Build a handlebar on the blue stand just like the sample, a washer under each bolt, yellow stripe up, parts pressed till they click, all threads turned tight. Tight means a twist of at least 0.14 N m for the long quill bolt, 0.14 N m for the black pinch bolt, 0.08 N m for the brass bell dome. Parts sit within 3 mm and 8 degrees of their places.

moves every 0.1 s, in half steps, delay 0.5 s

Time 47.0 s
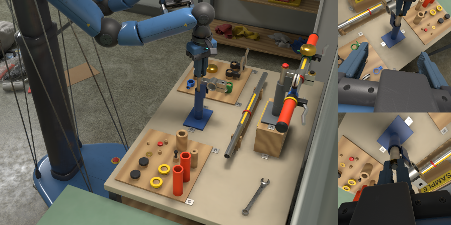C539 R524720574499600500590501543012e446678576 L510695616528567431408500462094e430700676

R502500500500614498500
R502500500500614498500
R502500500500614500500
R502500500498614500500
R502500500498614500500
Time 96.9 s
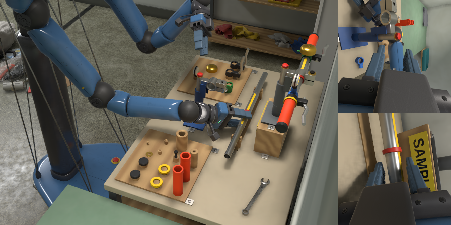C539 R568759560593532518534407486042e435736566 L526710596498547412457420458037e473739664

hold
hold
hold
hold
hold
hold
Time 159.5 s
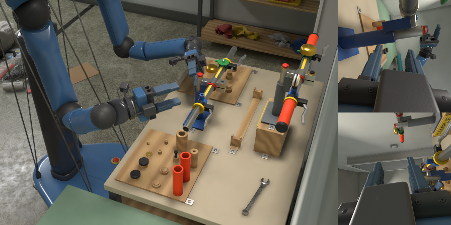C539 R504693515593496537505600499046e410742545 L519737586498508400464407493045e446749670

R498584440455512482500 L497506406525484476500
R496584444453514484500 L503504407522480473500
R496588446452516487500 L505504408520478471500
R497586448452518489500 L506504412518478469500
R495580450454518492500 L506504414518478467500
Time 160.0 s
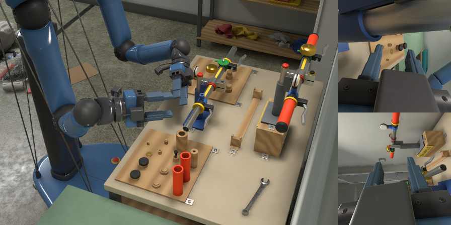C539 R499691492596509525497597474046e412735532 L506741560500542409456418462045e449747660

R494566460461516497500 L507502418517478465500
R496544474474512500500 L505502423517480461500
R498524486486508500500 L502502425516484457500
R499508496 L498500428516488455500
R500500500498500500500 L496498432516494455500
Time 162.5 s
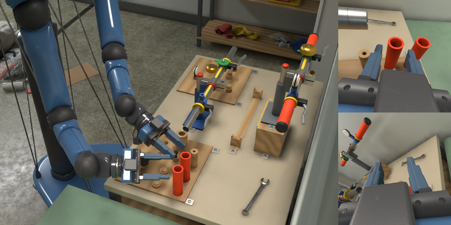C539 R498726469600503499498560420046e404741540 L505743500574535442439500421045e444723612

L524510481
L513506490
hold
L500500500
L500498500498500500460
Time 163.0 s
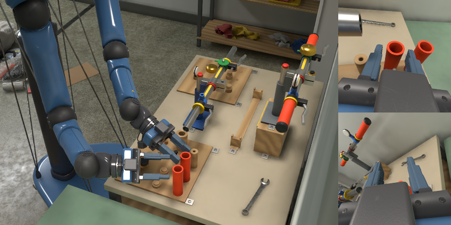C539 R498726469600503499498560420046e404741540 L509745497574535442438500422045e446719609

L500498500498500500460
L500500500500500500460
hold
hold
L500498500500500500468
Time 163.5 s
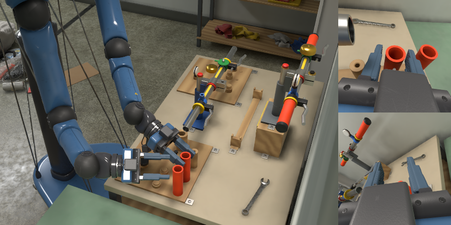C539 R498726469600503499498560420046e404741540 L512746494574534442438500422045e448714605

hold
hold
hold
hold
hold
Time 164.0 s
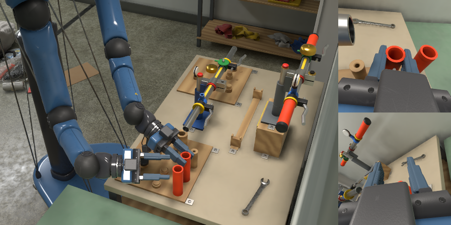C539 R498726469600503499498560420046e404741540 L512746494574534442438499422031e448714605

hold
L498492500
L498482500
R499506504494498503500 L500470502
R499512510485496506500 L500460502
R501522518471494512500 L500450500498500500500
R500532526460488518500 L500442500494498503500
R499540533452484521500 L501424504484492512500
R499542533450482521500 L503410510471486522500
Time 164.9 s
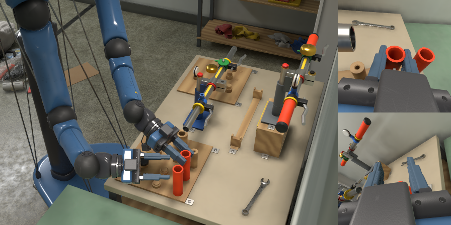C539 R498726469600503499498559419046e404741540 L512744494573534442438499422031e448714605

R498542531452480521500 L520412527460480530500
R498538529458480520500 L537424549454474535500
R499526520470486514500 L550440566455474539500
R502514512481492509500 L555450575457474538500
R501508506 L558462585461474536500
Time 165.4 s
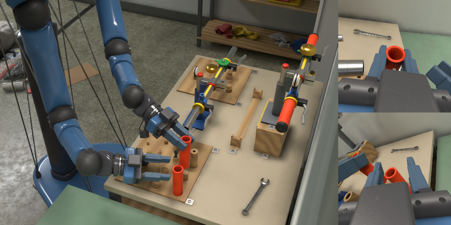C539 R498735476598519506500528404046e404742542 L512727495573534441442488420031e448715606

L559472593463474536500
R498500500500500500500 L559482601468476533500
L557490605474478530500
L555496607478478527500
L554502610482478527500
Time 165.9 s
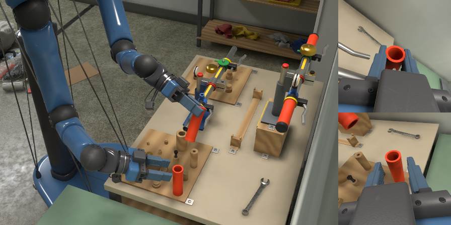C539 R498743481593534511511500401046e405742543 L524709511575537444474439425031e453719611

L552506610483478525500
R500498500 L550508610485480522500
L546512613489480522500
L544512613489480520500
L544512613489480520500
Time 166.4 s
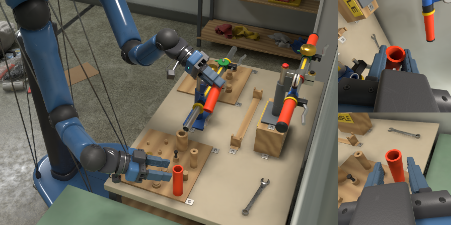C539 R497743481593534511512499401046e405742543 L540705539574545450511419443031e462726622

L542512615491480519500
L538514616490478518500
L537514616490478518500
L534514614490480518500
L533516617490478516500
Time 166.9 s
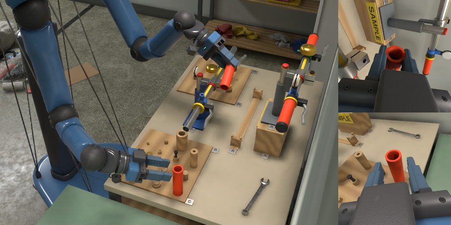C539 R497743481593534511512499401046e405742543 L554708570572555457538417459031e469731635

L531518617490478516500
L529516617490478516500
L525518618490480516500
L521522618490482518500
L514526617491484519500
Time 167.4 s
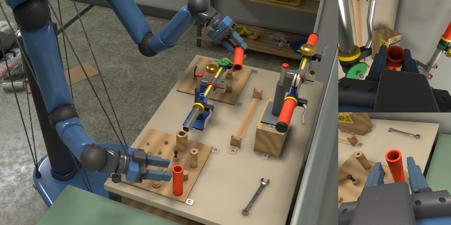C539 R497743481593534511512499401046e405742543 L565712603569563466559423476031e476733648

L506532612491490519500
L487542595491504523500
L470548573492518527500
L467538539495522521500
L473524510496520513500
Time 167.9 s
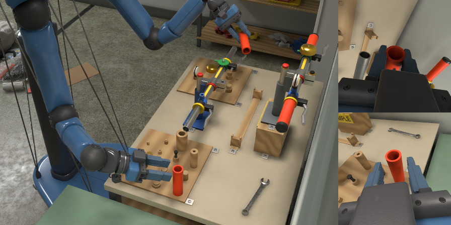C539 R497743481593534511512499401046e405742543 L572718636564571472573432496031e480734663

L486510498499512506500
L496502499500504502500
hold
hold
R513504504
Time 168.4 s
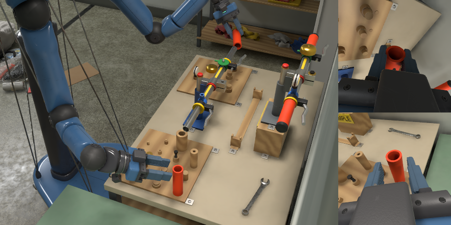C539 R497742482593534511512499401046e405742543 L567729655545580462585448492031e481735676

R525508505
R535512505500498500500
R539512507
R529510506
R517506504
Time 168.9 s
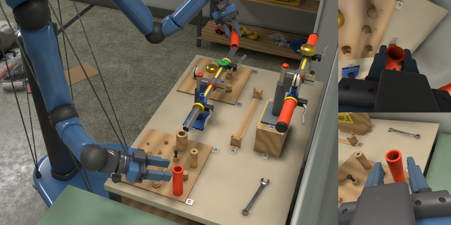C539 R498743481593534511511499401046e405742543 L566730655542581460586450489031e481735677

hold
hold
R498500500500500500460
R500500500500500500460
R500500500500500500460
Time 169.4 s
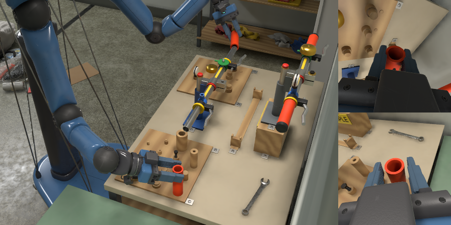C539 R506746483593534512513500401046e409741542 L566730655542581460586450489031e481735677

R500498500500500500460
R498498500500500500468
hold
R500500500
hold
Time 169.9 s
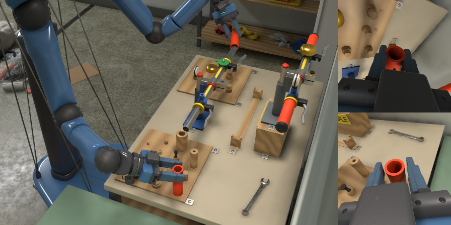C539 R507746483593534512512499401043e409741542 L566730655542581460586450489031e481735677

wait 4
R498492500
R498484500
R500472500
R500462500
R500456500502500498500
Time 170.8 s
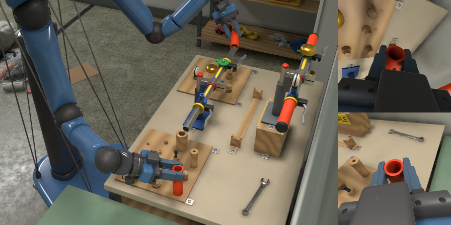C539 R507746483593534512512499401031e409741542 L566730655542581460586450489031e481735677

R500454500506500497500
R502462500522502495500
R504474501539504490500
R504482501555506488500
R504486499563506487500
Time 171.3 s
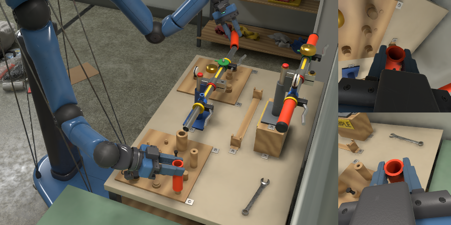C539 R507739483593534511512500401031e410740541 L566730655542581460586450489031e481735677

R504488499567504487500
R504488499567502489500
R502486500567500489500
R502486500567498489500
R502488500567496491500
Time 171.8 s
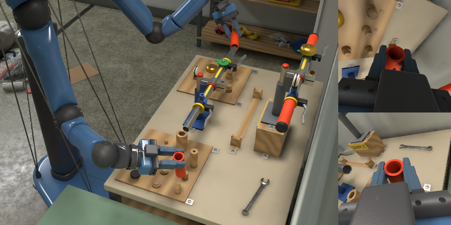C539 R508731483596522518510532406031e410739539 L566730655542581460586450489031e481735677

R504488499565494491500
R506490503563494491500
R507490505557492492500
R505494507544492494500
R503496506525494494500
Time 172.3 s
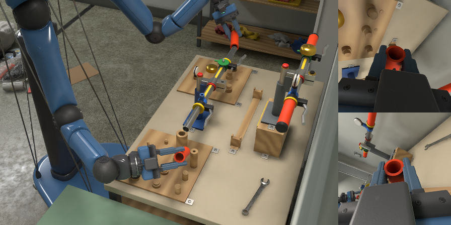C539 R509728483597496524516582445031e410738537 L566730655542581460586450489031e481735677

R503498504512498496500
R500498502504500499500
hold
hold
R503498504 L495496495
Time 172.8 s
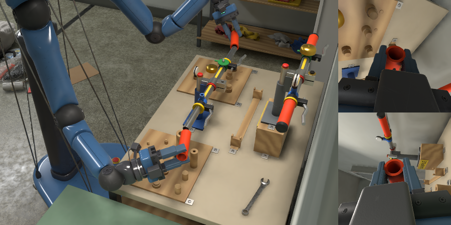C539 R510726484594477523525596493031e412738537 L566730655542581460586450489031e481735677

R503498510 L490496487
R504500512 L490498487
R504500512 L495498491
R497498508 L503498492
R491498505 L509498493
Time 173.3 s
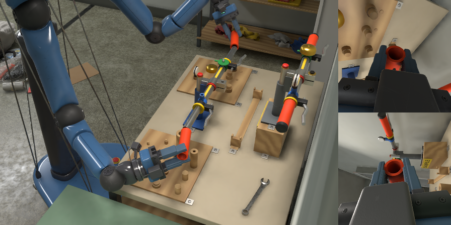C539 R511725484594475523526596496031e412738538 L566730655542581460586450489031e481735677

R488500504500502500500 L510498497500502500500
R489500506500504500500 L510500497500504500500
R487500506500512500500 L511500494500512500500
R487498508498518500500 L513500492500518500500
R489500510500518500500 L511498490500518500500
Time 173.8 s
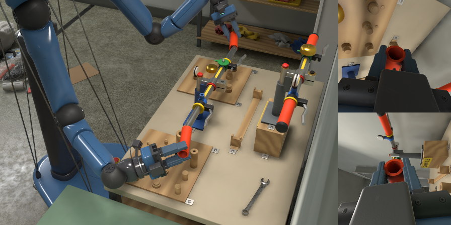C539 R511725487594475523526596496031e411739540 L565730652542581460586450489031e480735676

R491500509500516500500 L507498489500516500500
R495500505500510500500 L503500494500510500500
hold
hold
hold
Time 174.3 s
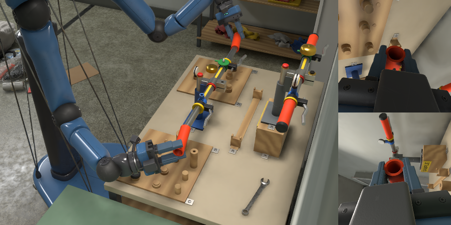C539 R508725488596476512525597493031e407743546 L568729650538581456584450480031e484733676

hold
R498498500500504500500 L500498498500504500500
R496498503500506500500 L501498494500508500500
R495500509500510500500 L502498488500512500500
R496500513500514500500 L502500484500514500500
R499498524500512498500 L496498474500512500500
